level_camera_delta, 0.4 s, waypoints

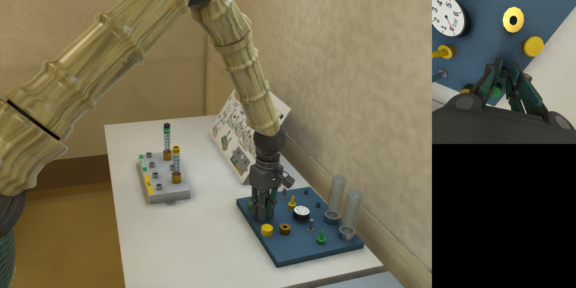R 154 695 960, 0 100 0, -83 0 -55, 19. Base. Camera 743, 1 45 89, 100 -3 0

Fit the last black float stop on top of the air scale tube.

R388417568500500500496
